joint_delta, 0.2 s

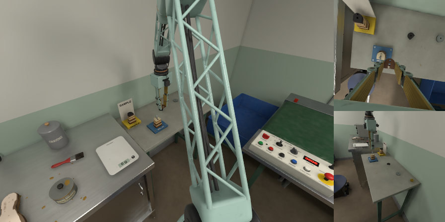R joints 30 37 102 -2 41 -30, 699 -393 195, 0 -2 -100, 2 -100 2, 42. Torso joints 155. Camera 45 153 779, 59 -53 -60, -67 -74 0

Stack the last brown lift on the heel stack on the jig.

R477507519518481524490
